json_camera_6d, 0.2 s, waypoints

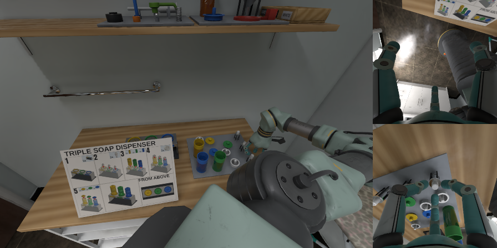R 348 154 736, -1 75 66, -65 50 -57, 30, tips 0 -23 147, 20 12 147, -20 12 147. L -403 112 191, 0 75 66, 65 -50 57, 142, tips 0 82 147, 71 -41 147, -71 -41 147. Base. Head -50 41. Camera 694, 0 -75 -66
{"right": {"position": [0.348, 0.154, 0.736], "rotation": [0.761, 0.432, -0.483, -0.648, 0.501, -0.573], "gripper": 0.030, "thumb": [0.000, -0.023, 0.147], "index": [0.020, 0.012, 0.147], "middle": [-0.020, 0.012, 0.147]}, "left": {"position": [-0.403, 0.112, 0.191], "rotation": [-0.763, -0.427, 0.486, 0.647, -0.504, 0.572], "gripper": 0.142, "thumb": [0.000, 0.082, 0.147], "index": [0.071, -0.041, 0.147], "middle": [-0.071, -0.041, 0.147]}, "base": [0.000, 0.000, 0.000], "head": [-0.867, 0.721]}

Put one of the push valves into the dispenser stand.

{"right": {"position": [0.348, 0.164, 0.745], "rotation": [0.761, 0.429, -0.487, -0.649, 0.503, -0.571], "gripper": 0.031, "thumb": [0.000, -0.023, 0.147], "index": [0.020, 0.012, 0.147], "middle": [-0.020, 0.012, 0.147]}, "left": {"position": [-0.403, 0.112, 0.191], "rotation": [-0.763, -0.428, 0.485, 0.647, -0.505, 0.572], "gripper": 0.142, "thumb": [0.000, 0.082, 0.147], "index": [0.071, -0.041, 0.147], "middle": [-0.071, -0.041, 0.147]}, "base": [0.000, 0.000, 0.000], "head": [-0.849, 0.720]}
